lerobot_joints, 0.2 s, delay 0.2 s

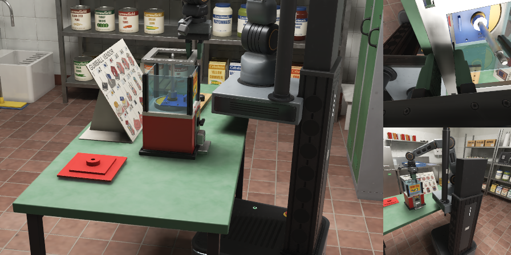R joints -71 6 109 1 65 150, 182 370 323, -1 0 -100, 98 20 -1, 21. Torso joints 491. Base. Camera -375 1891 718, 32 -87 -37, -94 -35 2
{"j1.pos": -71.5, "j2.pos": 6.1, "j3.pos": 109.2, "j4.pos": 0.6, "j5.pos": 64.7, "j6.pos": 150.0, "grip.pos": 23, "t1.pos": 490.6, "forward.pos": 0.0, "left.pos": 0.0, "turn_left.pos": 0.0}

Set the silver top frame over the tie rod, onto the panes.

{"j1.pos": -71.1, "j2.pos": 7.1, "j3.pos": 112.4, "j4.pos": 0.2, "j5.pos": 60.4, "j6.pos": 149.7, "grip.pos": 0, "t1.pos": 490.8, "forward.pos": 0.0, "left.pos": 0.0, "turn_left.pos": 0.0}
